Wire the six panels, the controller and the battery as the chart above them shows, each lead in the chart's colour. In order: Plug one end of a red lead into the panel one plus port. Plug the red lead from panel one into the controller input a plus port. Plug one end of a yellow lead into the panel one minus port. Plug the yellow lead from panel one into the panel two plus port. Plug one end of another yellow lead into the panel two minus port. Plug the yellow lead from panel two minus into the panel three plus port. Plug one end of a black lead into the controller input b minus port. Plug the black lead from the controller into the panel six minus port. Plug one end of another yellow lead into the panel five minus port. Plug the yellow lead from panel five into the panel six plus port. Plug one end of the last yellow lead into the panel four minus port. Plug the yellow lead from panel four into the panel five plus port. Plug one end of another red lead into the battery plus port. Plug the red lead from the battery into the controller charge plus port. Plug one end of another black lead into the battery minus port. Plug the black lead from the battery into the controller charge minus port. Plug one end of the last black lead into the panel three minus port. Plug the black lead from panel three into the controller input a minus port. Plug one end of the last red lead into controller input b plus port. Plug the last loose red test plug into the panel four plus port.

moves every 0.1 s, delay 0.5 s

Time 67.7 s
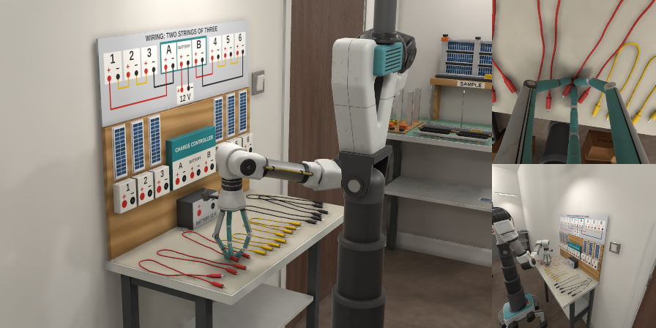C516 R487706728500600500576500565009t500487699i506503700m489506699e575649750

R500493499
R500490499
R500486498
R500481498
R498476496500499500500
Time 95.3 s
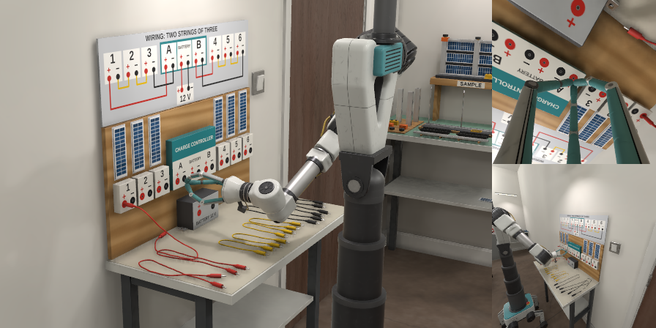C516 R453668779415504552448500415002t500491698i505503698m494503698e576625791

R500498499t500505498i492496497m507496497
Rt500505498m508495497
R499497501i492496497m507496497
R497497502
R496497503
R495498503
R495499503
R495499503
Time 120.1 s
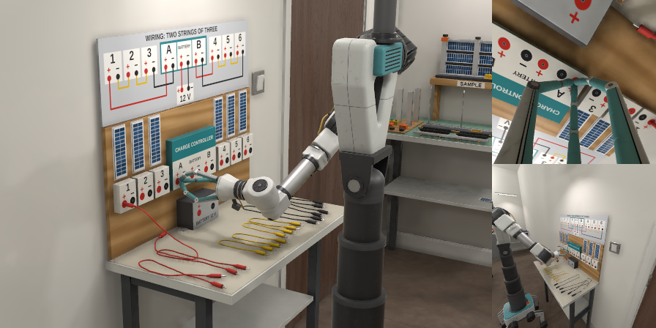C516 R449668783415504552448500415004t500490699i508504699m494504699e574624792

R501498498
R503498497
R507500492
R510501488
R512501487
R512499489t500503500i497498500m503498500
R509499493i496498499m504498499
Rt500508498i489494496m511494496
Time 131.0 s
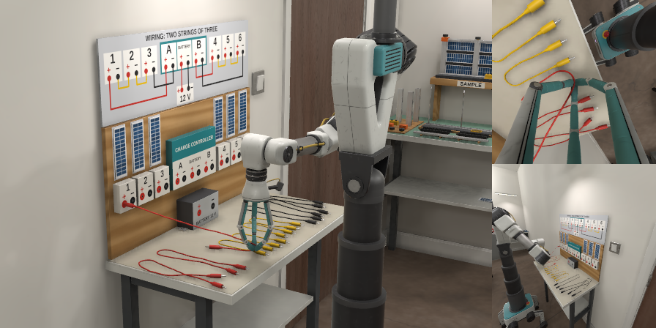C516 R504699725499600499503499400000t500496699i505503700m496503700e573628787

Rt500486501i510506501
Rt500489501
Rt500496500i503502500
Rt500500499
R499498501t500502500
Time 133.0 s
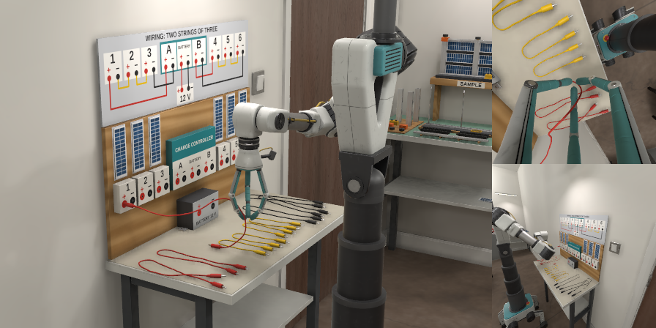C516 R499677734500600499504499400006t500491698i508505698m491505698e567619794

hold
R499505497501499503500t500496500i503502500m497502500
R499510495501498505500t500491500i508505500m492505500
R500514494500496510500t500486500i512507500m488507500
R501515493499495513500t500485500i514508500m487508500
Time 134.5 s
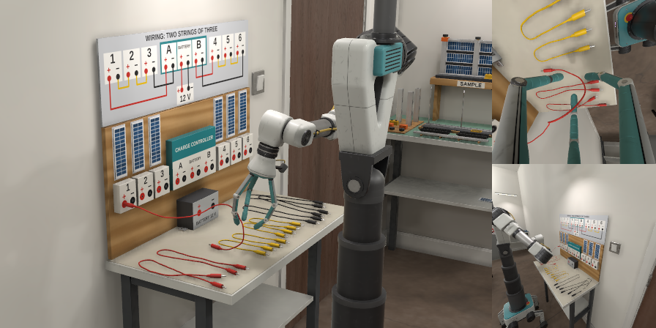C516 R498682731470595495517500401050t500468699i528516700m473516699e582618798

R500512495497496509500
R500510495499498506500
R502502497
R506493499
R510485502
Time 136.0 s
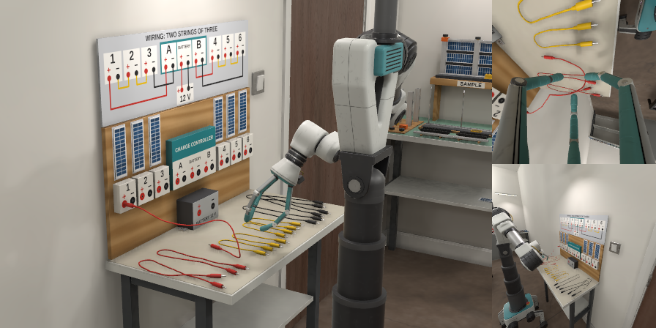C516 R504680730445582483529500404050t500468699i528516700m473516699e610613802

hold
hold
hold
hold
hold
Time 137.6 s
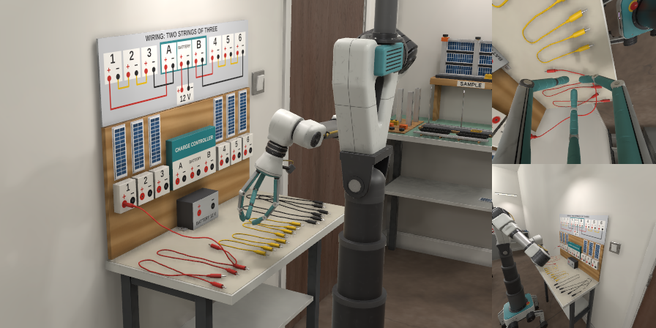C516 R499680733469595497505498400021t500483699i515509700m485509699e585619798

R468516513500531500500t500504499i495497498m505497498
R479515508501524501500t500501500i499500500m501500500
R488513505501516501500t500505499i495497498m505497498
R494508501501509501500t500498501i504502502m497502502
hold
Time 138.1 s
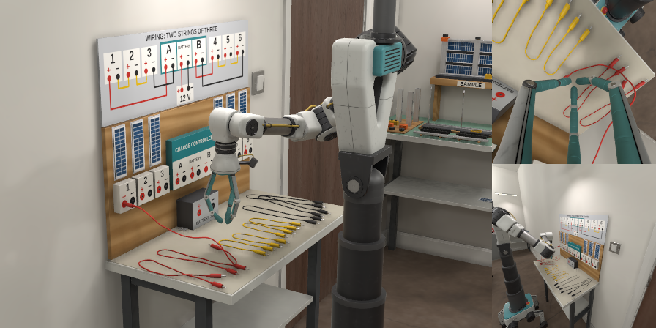C516 R479684741500600499452499412011t500487699i510506698m489506698e557622786

Rt500497501
hold
hold
R508512498
R516525497
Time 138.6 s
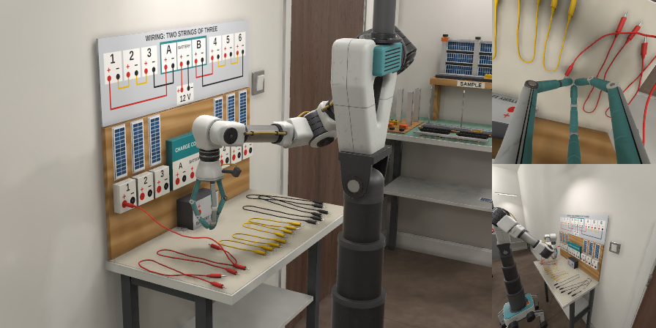C516 R471690744500600499430500429004t500490698i507504698m493504698e555624782

R519535496
R516535496
R510528496
R504519498
R501512498
R500509499
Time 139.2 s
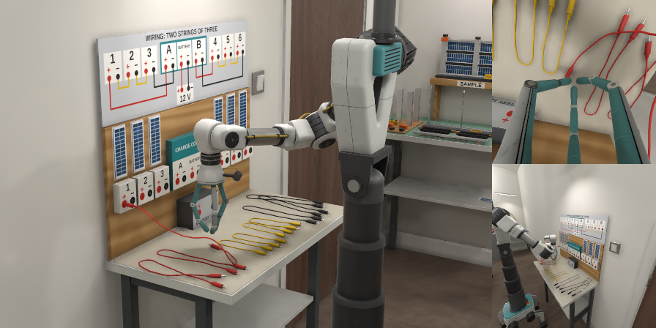C516 R474696744500600500429500430011t500488699i511506699m490506699e558627781

R500506499m499500500
R500503499i498499500m502498500
R500501499i496498500m499499500
R500500499
Ri496498500
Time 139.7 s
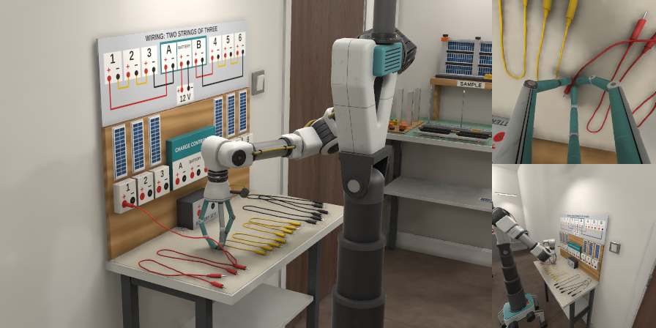C516 R477706743500600500429500430012t500487699i511506699m490506699e561630780

Ri496498500
Ri496498500
Ri495498500
Rt500502499i497499499m502499499
Rt500506498i493496497m507496498
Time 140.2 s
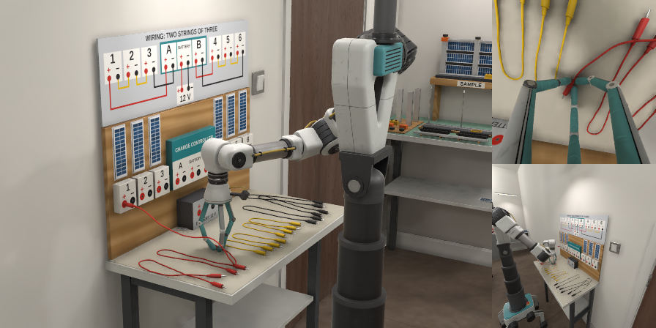C516 R477707743500600500429500430011t500486699i508504699m489507699e561630780

Rt500509497i490494495m511494496
hold
R500499499
R500497499
R500495499
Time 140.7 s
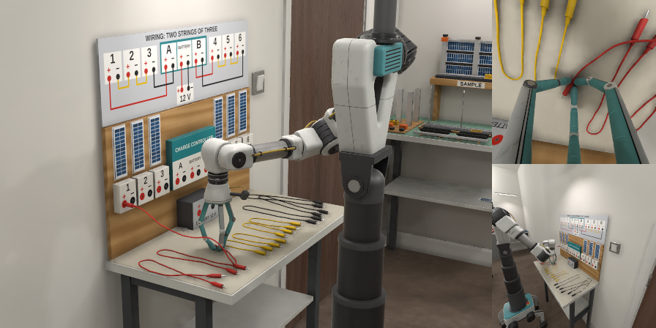C516 R477707743500600500429499430009t500486699i506503700m489507699e561630780

R500492499
R501488499
R501483499
R501478500e498492508
R501472501
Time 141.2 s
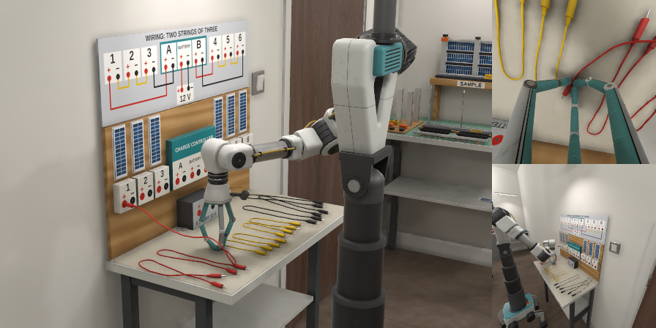C516 R477706743500600500429500430004t500488699i503503698m493506698e561630780

R501464504501499500500
R501454508501498500500
R499443513501496501500
R496434519501494501500
R491431527502491502500e489458532
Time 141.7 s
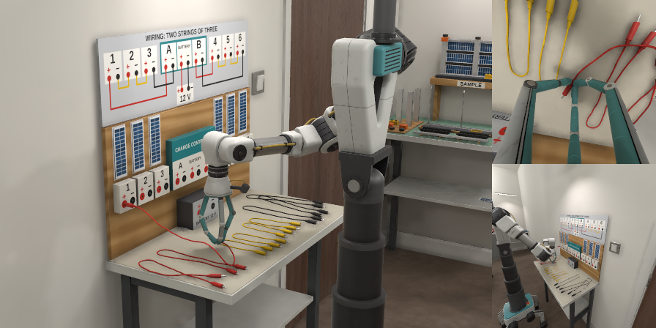C516 R477700743500600500429500430004t500488699i503503698m493506698e561628781

R485433534503489503500e488450535
R477443542504487504500e489443537
R469459548504486505500e491451528
R464480549503487504500
R464503542502490504500
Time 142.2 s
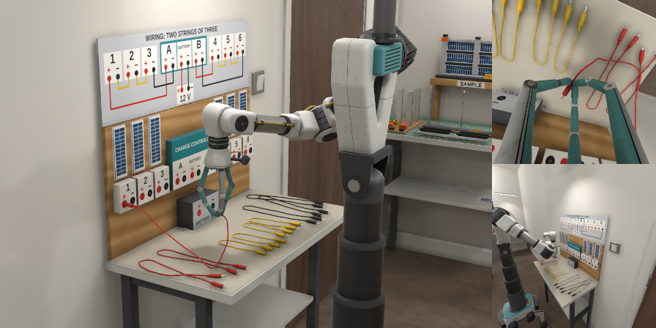C516 R477678749498600501433499426004t500488699i503503698m493506698e559622788

R469517530502493503500
R477522519
R486517510
hold
hold
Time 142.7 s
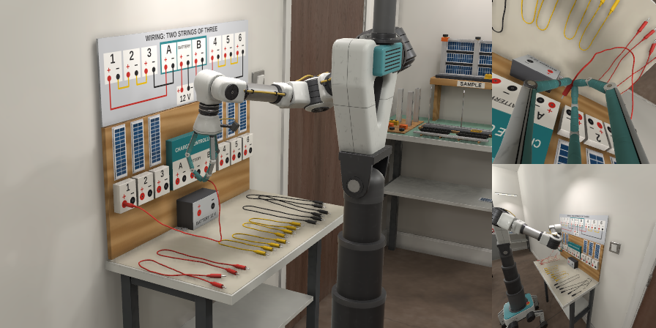C516 R464660769492600505448500415004t500488699i503503698m493506698e554601800

hold
hold
hold
hold
hold
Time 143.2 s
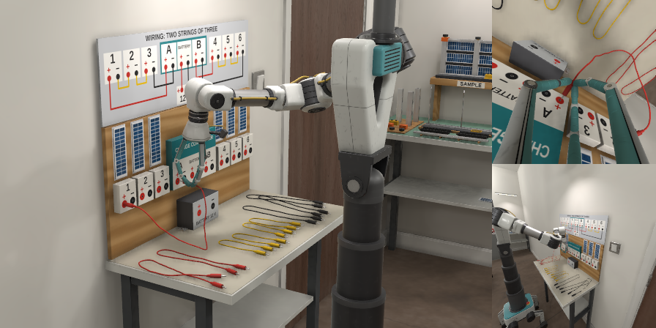C516 R456667776489599506452500412004t500488699i503503698m493506698e552601799

hold
hold
hold
R499500500500501500500
R497501500500502500500
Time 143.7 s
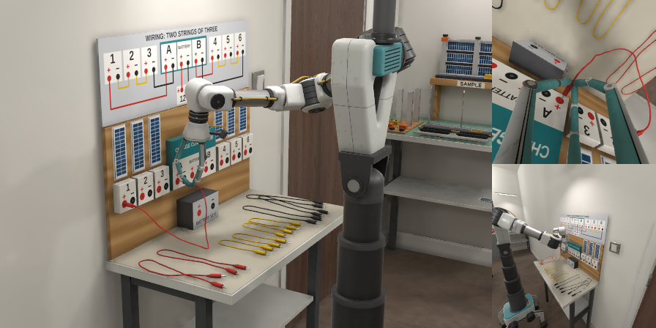C516 R456667776489599506452500412004t500488699i503503698m493506698e552602799

R495501501500502500500
R495500501
R495498502
R496498502
R497499501501500501500
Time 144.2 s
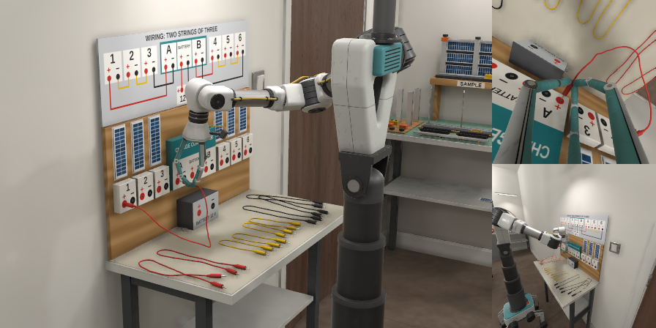C516 R456668776489599506451500413004t500488699i503503698m493506698e552602799

R498500500501500502500
R499500500
hold
hold
hold
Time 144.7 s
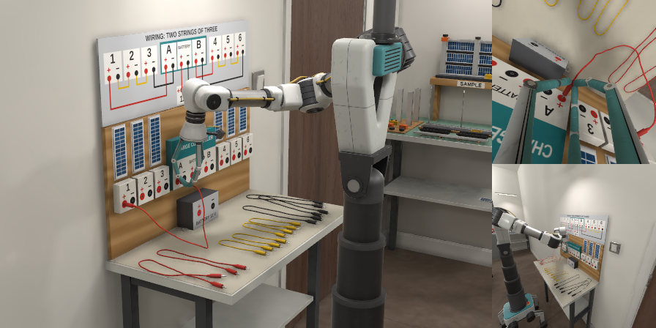C516 R454668777489599506450500413004t500488699i503503698m494506698e550601798

hold
hold
hold
hold
R500497498503500504500t500510497i490493495m508493496
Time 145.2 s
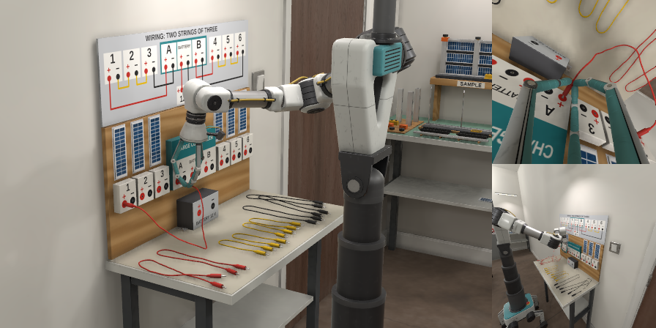C516 R453668778488599507450500413004t500488699i503503698m494506698e550602798

R499496498505500508500t500515495i483489492m515489493
R499496499506500510500t500517493i481488490m517488491
R498495500506500510500i480488490m517488491
R497497500505500508500
R496497500t500516494
R499497499
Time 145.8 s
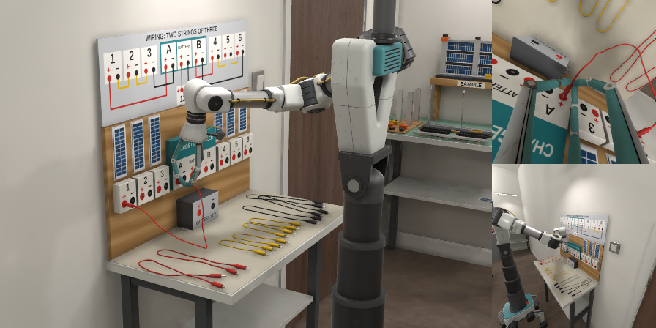C516 R453668778484598509450500413003t500488699i503503698m494505698e552602798

R501498497501500502500i481488490m516488492
R502499497501500503500t500512497i487491494m511491495
R503499497502500505500t500504499i499498498m502497499
R504500497505500509500t500499501i507503501m495501502
R505501496509500514500t500499501i508503501m495501502
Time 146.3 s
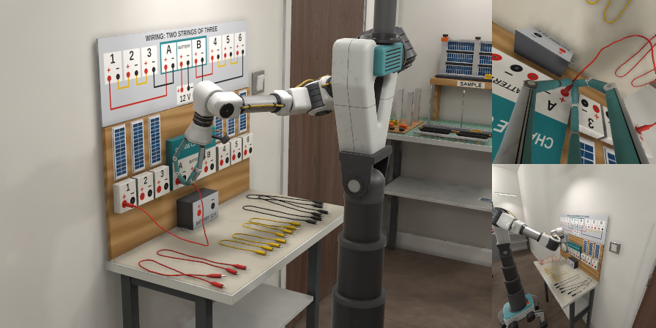C516 R452667778475596515450500413001t500489698i503503698m495505697e556604800

R507503496513501521500t500499501i508503502
R508505495517501528500m497500501
R508507495519501533500i501500500m499500500
R508507494520500535500
R507508494521500535500e542532484
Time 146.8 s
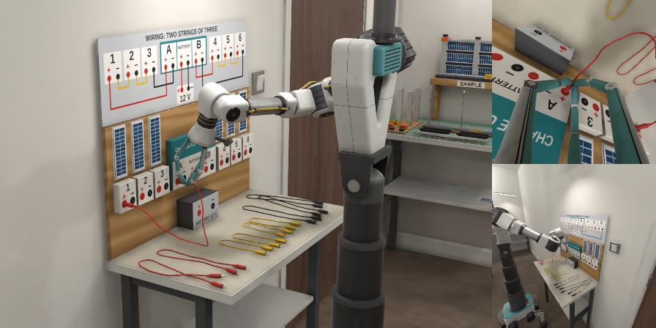C516 R453667778465592520450500414008t500488699i508505699m492506699e561606800

R507509495522500535500i499500500e534530481
R506510495522500535500e525528479
R505511495521500534500e515526477
R503510495518499529500
R502507495514499523500
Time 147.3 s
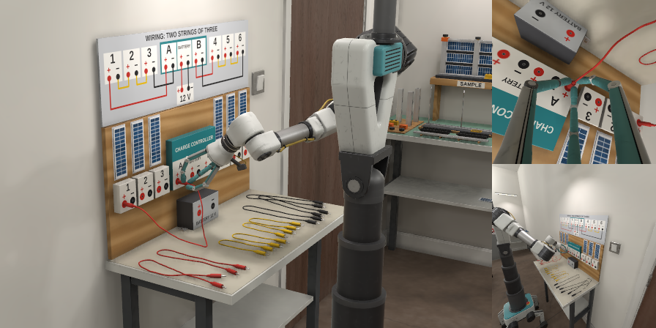C516 R453667779434564540448500414012t500488700i511506699m489506700e575616798

R500503497509499514500
Rt500503500i498499500m503498500
R499499499t500505500i496497500m504497500
Rt500505500m504497500
Rt500505500i496497500m505497500
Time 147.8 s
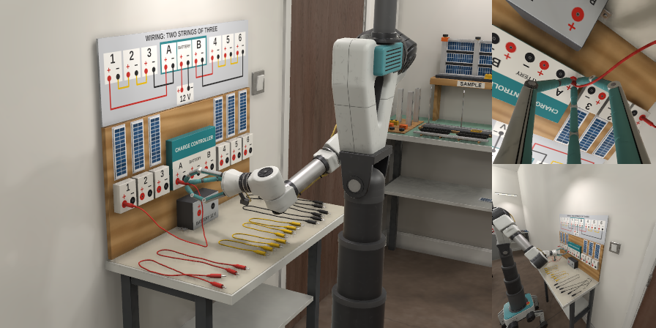C516 R454668779416514552448500415012t500488700i511506699m489506700e585628789

Rt500504499i496498499m504498499
Rt500511496i487493495m513493495
Rt500518493i478487490m521488490
Rt500520492i476486488m524486488
hold
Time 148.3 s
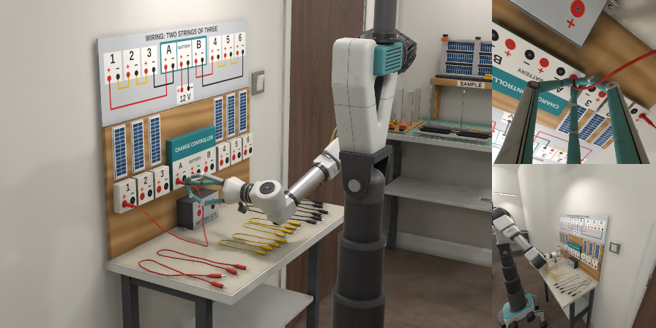C516 R454669779415503552448500414004t500491700i508505700m493504700e583631786

R499498500
R499497501
R498497502
R496497503
R495498504
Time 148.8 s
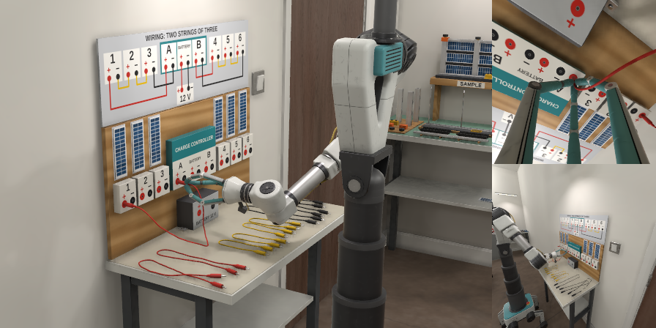C516 R454668778415503552448500414001t500494699i507505700m495503700e583631786

R493499506
R492499507
R491499507
R491499507
R490499509
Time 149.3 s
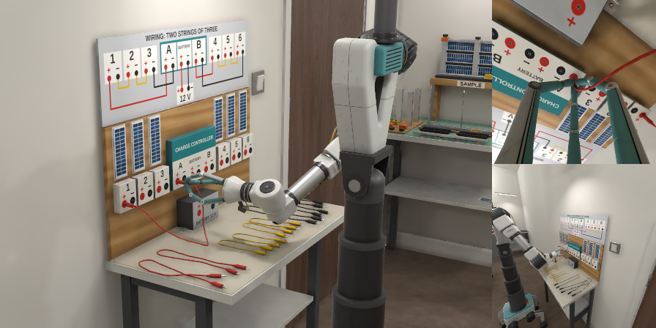C516 R453668779414503552448500414001t500494699i507505700m495504699e583631787

R488499510
R487499511
R487498511
hold
R487499511
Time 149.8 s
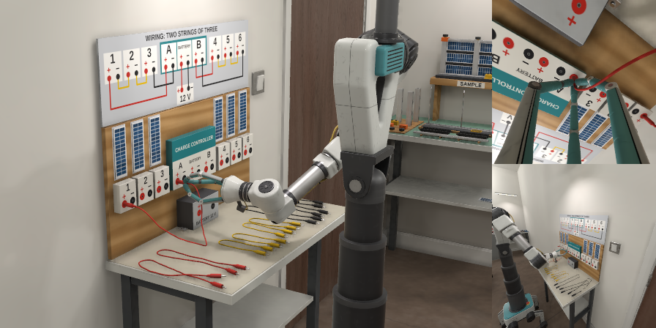C516 R453668779414503551449500414001t500494699i506505699m495503699e583630787

R487499511
hold
hold
R492500505
R497500500
R500500498
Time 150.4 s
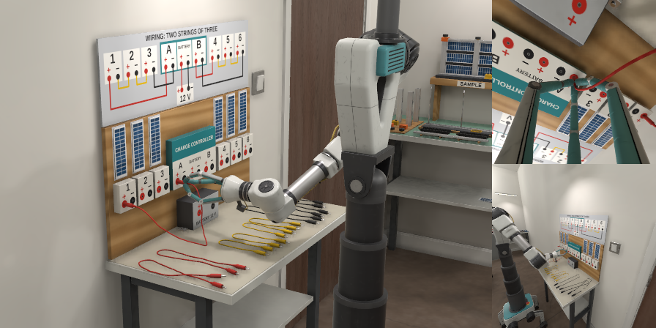C516 R452668780414503551449500414000t500494699i507505699m495504698e583630787

R501500497e500498502
R501500497e492492508
Re484485514
Rt500515494i480488491m519488491e479480517
Rt500517493i478486490m522487490e477478517
Rt500518493i477486489m523487489e475477515
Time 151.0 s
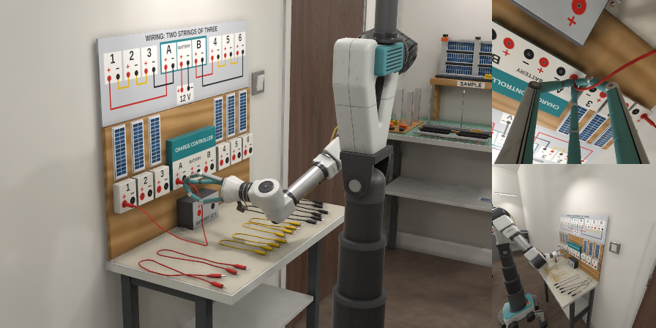C516 R453668779414503551448500414000t500494699i506505699m495504699e583631787

Re474476514
Re473476512
R501499498t500517493i478487489m521488489e477479510
R503499497t500508496i488492494m512493494e486486506
R504499496t500496499i501500498m498501498
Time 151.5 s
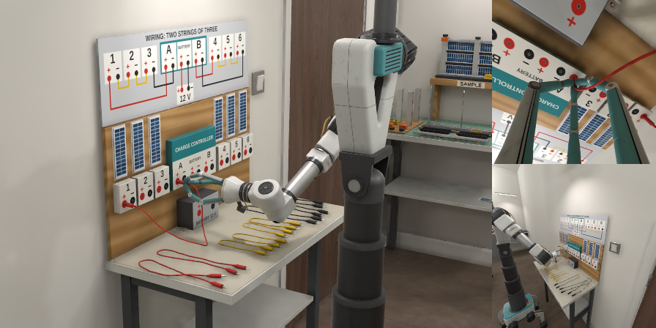C516 R453668779414503552448500414001t500494699i507505699m495503699e576625791

R507498495t500490500i507503500m492505500
R509495493498501498500t500490501i508504500m491506501
R511489493495503492500
R511483491490508485500t500498501i503501501m497501501
R512478487484516479500e497494504
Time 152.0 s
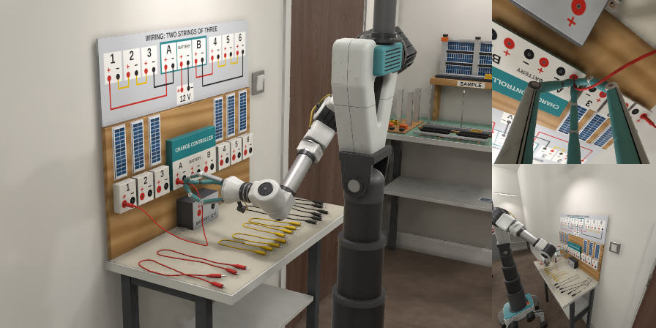C516 R453668779414503552448500414002t500493699i507505700m494503699e566616795

R515478483480523476500t500501500i499500500m501500500e484501493
R516480481477528475500e474508483
R518485481475531476500e471514476
R519488483473532479500e469512475
R519492484473531483500e466496486
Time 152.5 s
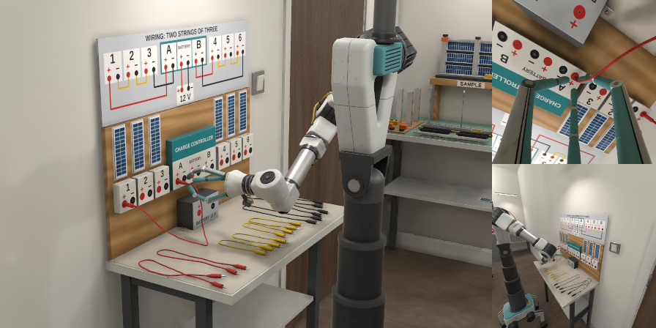C516 R457666777419517556443500418021t500483700i515508700m485508700e568615797

R517494488477527488500e465470504
R514496491481522491500e470460513
R513497494484520493500e479463514
R516499494481522494500e490472512
R519499493477527495500e498473516
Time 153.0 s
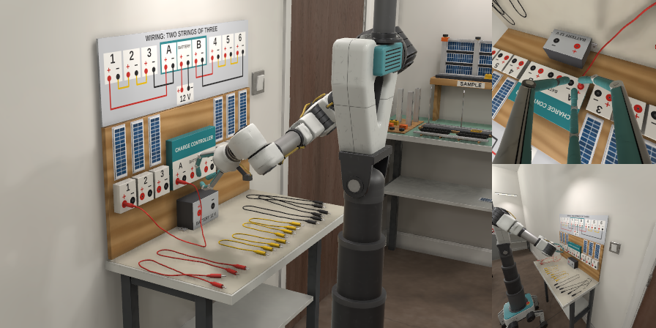C516 R467662771459562567414499449020t500483700i514508700m486509700e558618791

R522501493472531497500e509472522
R525503493470534500500e519470528
R527505493470535503500e533471533
R529506493470535505500e547482532
R531509491474537507500t500502499i499499499m501499499
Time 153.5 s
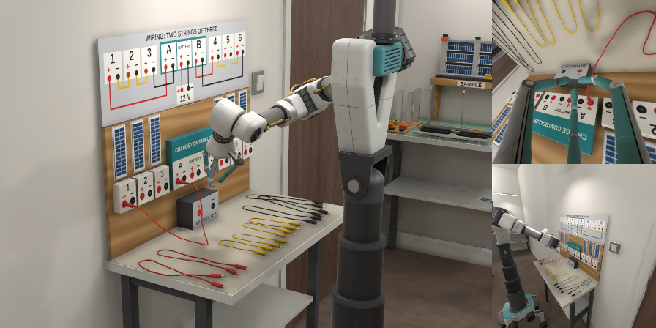C516 R476662767491585552401499485020t500483700i514508700m486509700e546603794

R532511489480539508500t500507498i493496498m507495498
R533514487488541506500t500503500i498499500m502498500
R533516485494543504500t500502499i497498499m504498499
R533518484498545502500t500508497i490494496m511494496
R532520484500546500500t500500501i501500501m499501501e529518497
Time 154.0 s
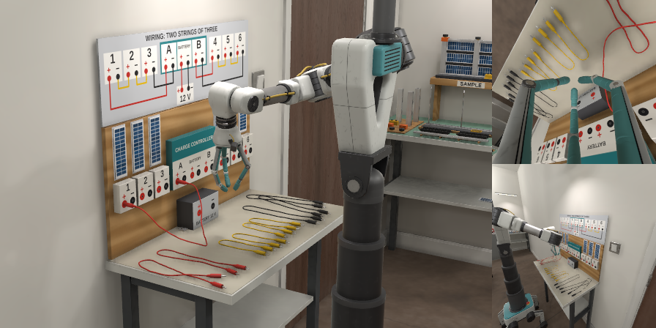C516 R487666762504599516405499531020t500483700i514508699m486509700e555594804

R531521485500546500500m496502502e527518495
R530522486500546500500t500495502e526518494
R528523486500547500500
R526523487500547500500
R522522489500544500500
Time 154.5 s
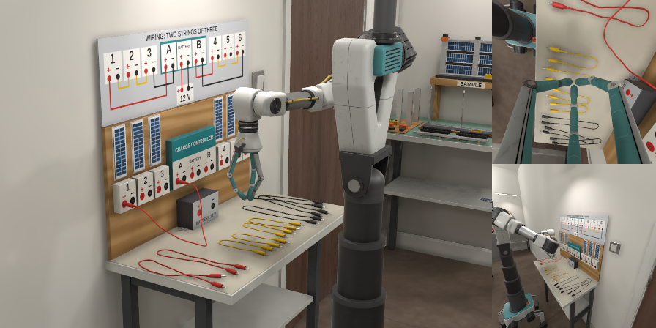C516 R501673756500600500442500581001t500492697i506503697m495503697e575601808

R517521492500540500500
R512519494500531500500
R508516495501522500500
R504512497501513500500
hold
